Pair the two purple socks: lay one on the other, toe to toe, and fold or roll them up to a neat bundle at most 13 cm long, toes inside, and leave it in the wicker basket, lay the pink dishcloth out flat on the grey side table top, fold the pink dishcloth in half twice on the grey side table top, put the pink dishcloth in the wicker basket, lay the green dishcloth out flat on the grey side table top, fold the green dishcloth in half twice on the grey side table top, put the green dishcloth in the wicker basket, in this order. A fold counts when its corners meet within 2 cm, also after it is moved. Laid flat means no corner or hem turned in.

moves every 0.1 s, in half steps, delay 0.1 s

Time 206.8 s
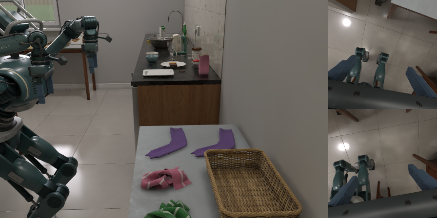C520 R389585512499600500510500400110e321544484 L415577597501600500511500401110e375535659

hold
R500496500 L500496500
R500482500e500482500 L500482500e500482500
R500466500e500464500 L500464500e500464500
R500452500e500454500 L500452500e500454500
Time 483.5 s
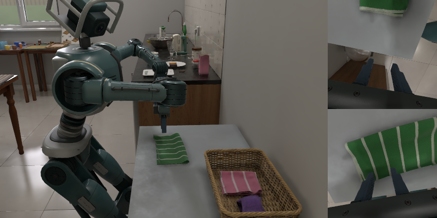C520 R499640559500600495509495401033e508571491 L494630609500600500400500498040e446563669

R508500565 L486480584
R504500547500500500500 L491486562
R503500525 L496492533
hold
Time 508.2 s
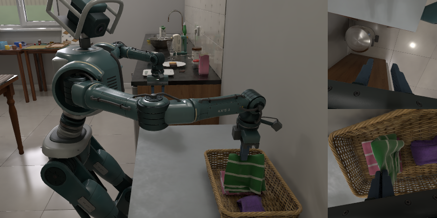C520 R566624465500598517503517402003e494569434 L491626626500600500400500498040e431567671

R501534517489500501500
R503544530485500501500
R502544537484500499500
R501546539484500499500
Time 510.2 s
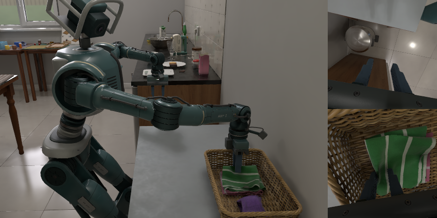C520 R567647484500600492503492400024e503577451 L491626626500600500400500498040e431566671

R500498513513500500500
R500478509509500500500
R497456499
R495442480
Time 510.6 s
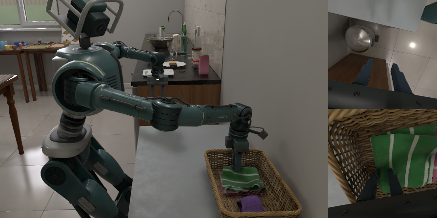C520 R567644486500600500503500400024e502575449 L491626626500600500400500498040e431566671

R490442460
R487460440
R484478428
R484492432e475492456
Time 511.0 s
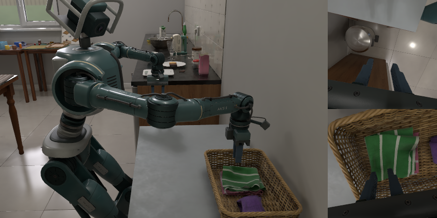C520 R564634476500600500502500400024e498572439 L491626626500600500400500498040e431566671

R489496448e478488466
R494498472
hold
hold
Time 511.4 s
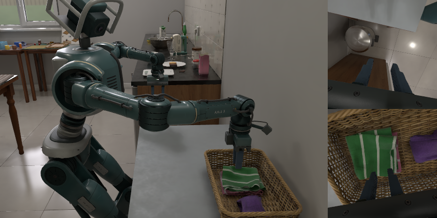C520 R562633467500600500503500400024e495570435 L491626626500600500400500498040e431567671

hold
R491516491502506499500
R482534480504512498500
R480546476504516500500
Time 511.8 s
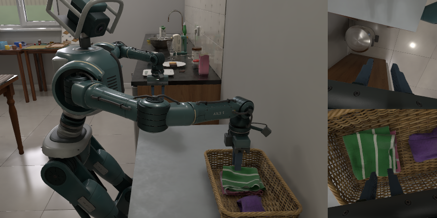C520 R560636465501600501498501400024e493572432 L491626626500600500400500498040e431567671

R483550482504516500500
R490546489504514500500
R495536494503512501500
R499520498
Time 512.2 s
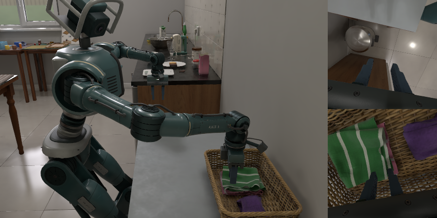C520 R558646462500600504487504401024e490576430 L491626626500600500400500498040e431567671

hold
hold
hold
R500508500
R500518500
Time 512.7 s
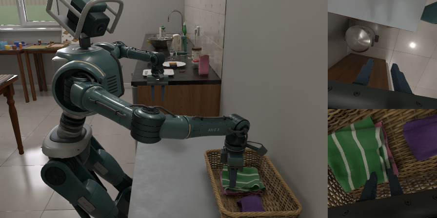C520 R558647462500600504487504401024e490577430 L491626626500600500400500498040e431567671

R500522500497500499500
R500518500
hold
hold
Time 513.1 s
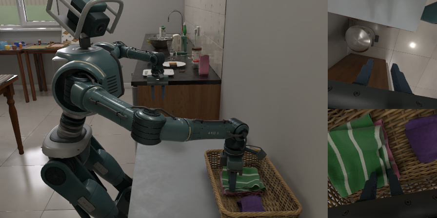C520 R558651462501600503487503401024e491578431 L491626626500600500400500498040e431567671

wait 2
R501500502500500500494
R502500504502500499490
R501500506503500501500
R501500506503500501493
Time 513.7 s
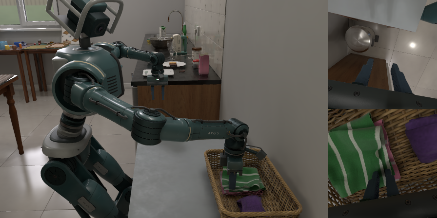C520 R558651463501600504487504401014e491578431 L491626626500600500400500498040e431567671

R501500506502500499493
R501500506502500499500
R500500504502500499495
R500500504503500501500
